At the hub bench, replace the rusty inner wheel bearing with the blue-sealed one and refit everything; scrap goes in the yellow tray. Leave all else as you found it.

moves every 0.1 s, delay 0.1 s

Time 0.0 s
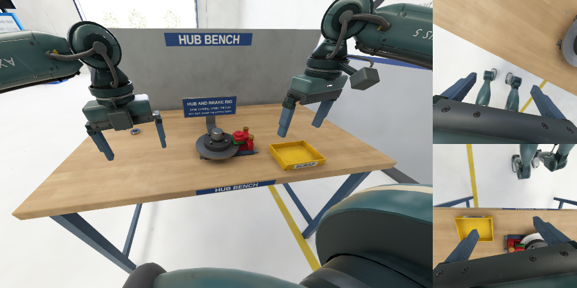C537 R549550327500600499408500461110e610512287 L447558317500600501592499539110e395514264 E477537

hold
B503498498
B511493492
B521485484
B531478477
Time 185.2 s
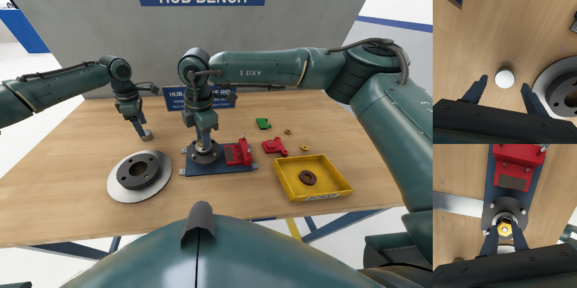C546 R485581326501600499541499409026e559524314 L425590356500600500528500404068e391535289 E495546

R501499500501511501500
hold
hold
R500500500500500500500
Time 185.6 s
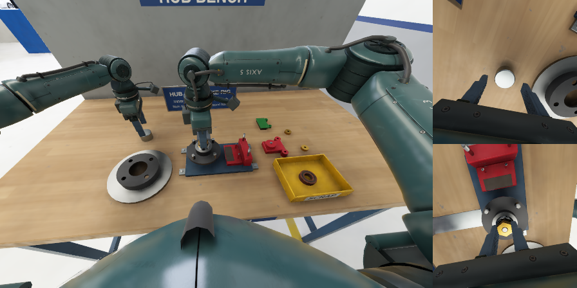C546 R485581326501600499514499401026e559524314 L424590356500600500528500404068e391535289 E495546

hold
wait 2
R501500500501478501521
R501499500501455501500
R501499500501447500500
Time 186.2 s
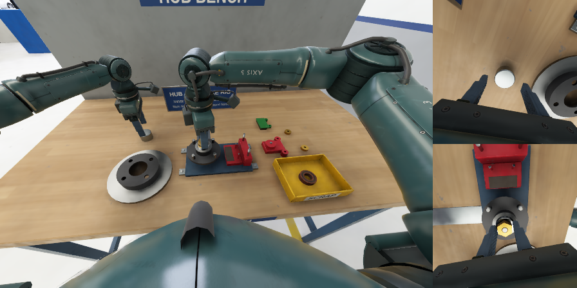C546 R486581326500600500536500407037e560524314 L424590356500600500528500404068e391535289 E495546

R500500500501447499500
R500500500500447499500
R500500500500447499500
R500501500500447500500
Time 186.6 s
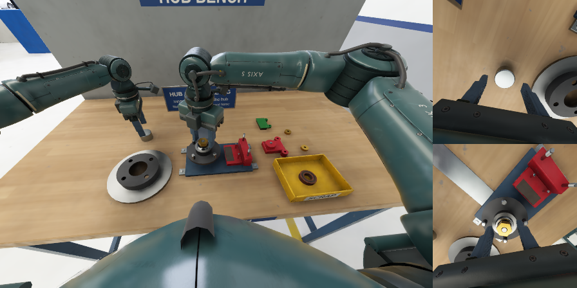C546 R486581326500600500592500462047e560526314 L424590356500600500528500404068e391535289 E495546

R500501500500447500500
R500500500500448499500
R500500500500448499500
R500500500500447500500
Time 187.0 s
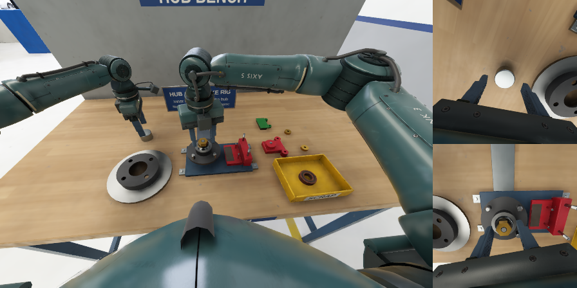C546 R486581326500600500592500540047e560528314 L424590356500600500528500404068e391535289 E495546

R500500500500447500500
R500500500501447500500
R500500500501447500500
R500500500500447499500
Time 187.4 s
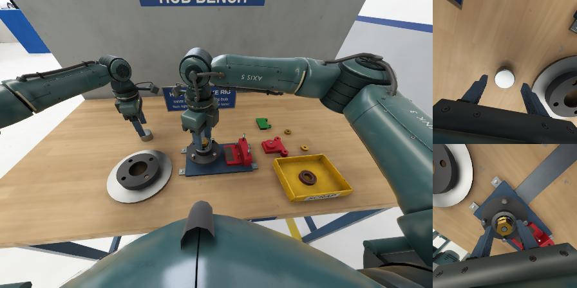C546 R486581326500600500535500594047e560530315 L424590356500600500528500404068e391535289 E495546

R500500500500447499500
R500500500500447500500
R500500500500447500500
R500500500500447499500
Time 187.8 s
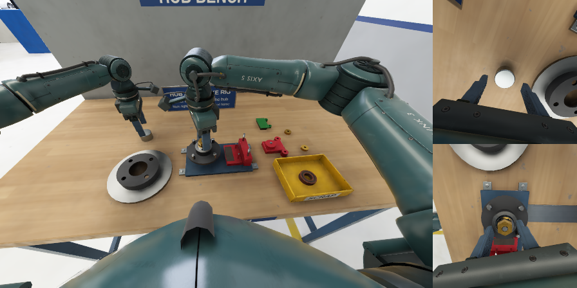C546 R486581326499600500456500590047e560532315 L424590356500600500528500404068e391535289 E495546

R500500500500447499500
R500500500500447500500
R500500500500448500500
R500500500500448499500
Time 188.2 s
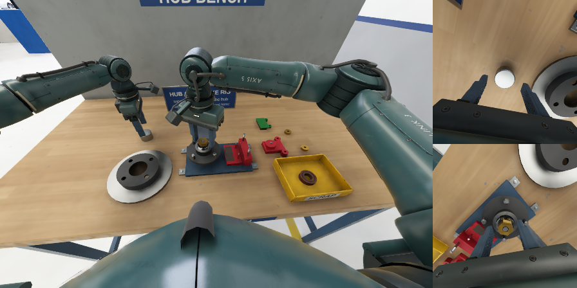C546 R486581326500600500405500531047e560533315 L424590356500600500528500404068e391535289 E495546

R499500500500447499500
R500500500500447500500
R500500500500451500468
R500500500501469500500
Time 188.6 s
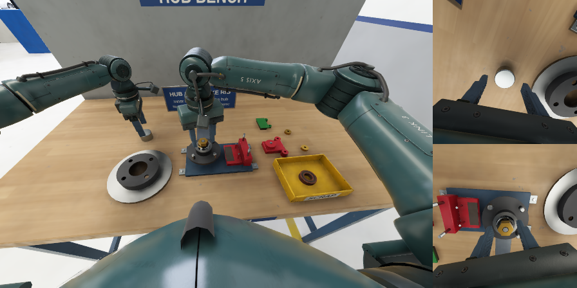C546 R486581326500600500411500454047e560534315 L424590356500600500528500404068e391535289 E495546

R500500500501493500500
R500500500500521500500
R500500500499543500500
R501500501500552500500e500495500
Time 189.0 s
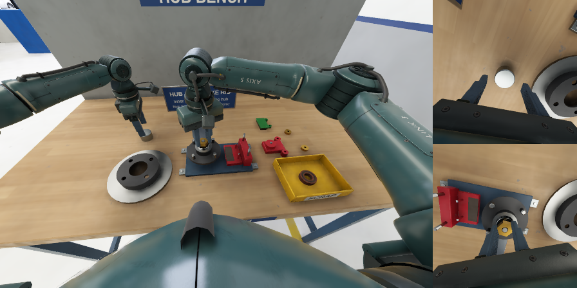C546 R485581326500600500413500450027e560534315 L424590356500600500528500404068e391535289 E495546

R501500501499553500500
R501500501499553501500
R501500501500554501500
R502500501500554501500
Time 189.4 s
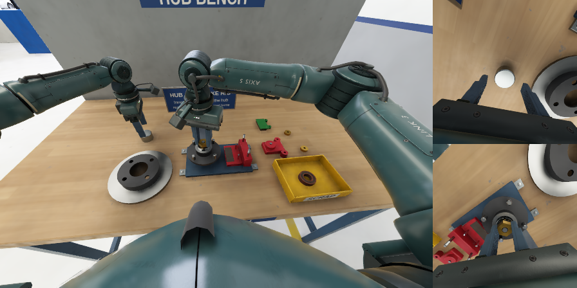C546 R485582326500600500407500536026e560534315 L424591356500600500528500404068e391536289 E495546

R502500501500554501500
R502500501500554501500e503496499
R502500501500554501500
R502500500500553502500
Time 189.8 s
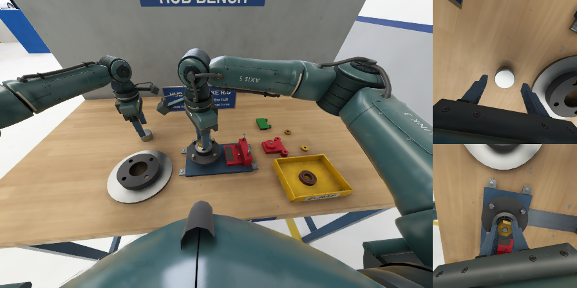C546 R485581326501600500461501592026e559531315 L425590356500600500528500404068e391535289 E495546

R502500500501553502500 L501499500
R502500500501554501500
R502500500500554501500
R502500500501554501500
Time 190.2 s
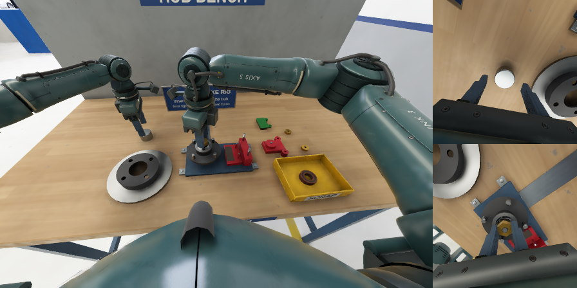C546 R485581326500600500540500592026e559530315 L425590356500600500528500404068e391535289 E495546

R502500500501553501500
R502500500501553501500
R502500500501554501500e503493499
R502500500501554501500
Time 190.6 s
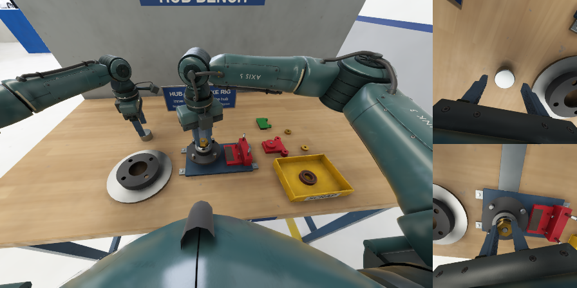C546 R485581326500600499590500545026e559529315 L425590356500600500528500404068e391535289 E495546

R502500500501553501500
R502500500501553501500
R501500500501554501500
R501500500501554501500
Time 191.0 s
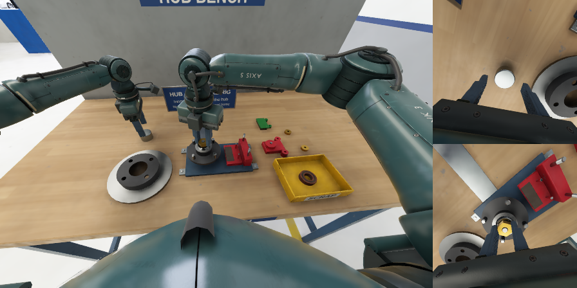C546 R486582326500600499594499466026e560527314 L425591356500600500528500404068e391535289 E495546

R501500500501553501500
R501500500501553501500
R501500500501550501500
R501500500501531501500
